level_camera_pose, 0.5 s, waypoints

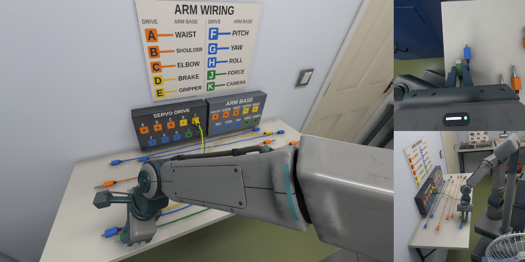R -176 445 168, -48 87 -11, -34 -7 94, 14. Base. Head 6 36. Camera 463, 0 58 81, 100 0 0
R456611292452587489466493594014 B500500500 E500500

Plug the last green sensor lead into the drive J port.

R456611292454587483466500594013
